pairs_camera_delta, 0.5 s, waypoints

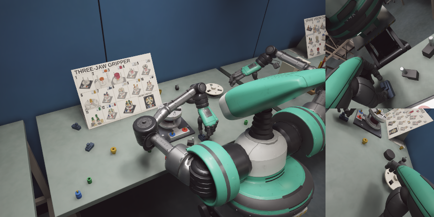R 463 -126 1350, -2 79 62, -99 5 -9, 96, tips 15 -35 109, 21 128 109, 4 128 110, -13 129 106, -30 124 85. L 195 124 1142, -2 78 62, -51 -54 67, 14, tips 15 -26 125, 15 -68 125, 6 -43 74, -10 -40 66, -21 -39 59. Base. Camera 840, 2 -78 -62

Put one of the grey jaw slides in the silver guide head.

R: position x=+0 y=+0 z=+0 grip=-1 thumb thumb_x=+0 thumb_y=+0 thumb_z=+0 index index_x=+0 index_y=+0 index_z=+0 middle middle_x=+0 middle_y=+1 middle_z=+0 ring ring_x=+0 ring_y=+0 ring_z=+0 little little_x=+0 little_y=+0 little_z=+0 | L: position x=+0 y=+0 z=+0 rotation rx=+0.1 ry=+0.0 rz=+0.0 grip=-9 thumb thumb_x=+0 thumb_y=-7 thumb_z=+0 index index_x=+0 index_y=+7 index_z=+0 middle middle_x=+0 middle_y=+0 middle_z=+0 ring ring_x=+0 ring_y=+0 ring_z=+0 little little_x=+0 little_y=+0 little_z=+0 | base forward=+0 left=+0 turn_left=+0.0
